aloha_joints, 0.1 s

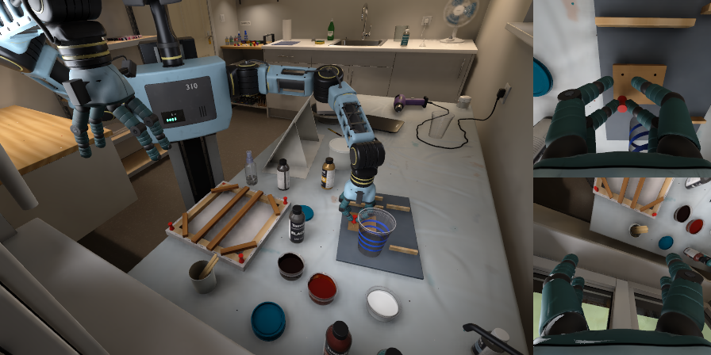R joints 138 18 -121 67 135 -98 -21, 510 -122 407, 0 0 -100, 50 87 0, 112, tips 19 -66 131, 19 66 131, -19 66 131, -19 -66 131. L joints 91 56 -112 74 94 -75 -112, 516 408 49, -7 6 -100, 63 78 0, 22, tips 18 19 131, 19 -19 131, -19 -10 129, -19 11 129. Torso joints 641. Base. Camera 972 -19 602, -78 26 -57, 35 93 -6
[1.588, 0.979, -1.951, 1.288, 1.648, -1.301, -1.952, 0.20, 0.018, 0.019, 0.131, 0.019, -0.019, 0.131, -0.019, -0.010, 0.129, -0.019, 0.011, 0.129, 2.401, 0.310, -2.111, 1.163, 2.358, -1.706, -0.360, 1.00, 0.019, -0.066, 0.131, 0.019, 0.066, 0.131, -0.019, 0.066, 0.131, -0.019, -0.066, 0.131, 0.641, 0.000, 0.000, 0.000]

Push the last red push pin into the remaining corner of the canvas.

[1.677, 1.020, -1.914, 1.346, 1.648, -1.418, -1.941, 0.20, 0.018, 0.020, 0.131, 0.019, -0.020, 0.131, -0.019, 0.011, 0.118, -0.019, -0.010, 0.118, 2.401, 0.311, -2.111, 1.165, 2.358, -1.706, -0.360, 1.00, 0.019, -0.066, 0.131, 0.019, 0.066, 0.131, -0.019, 0.066, 0.131, -0.019, -0.066, 0.131, 0.641, 0.000, 0.000, 0.000]
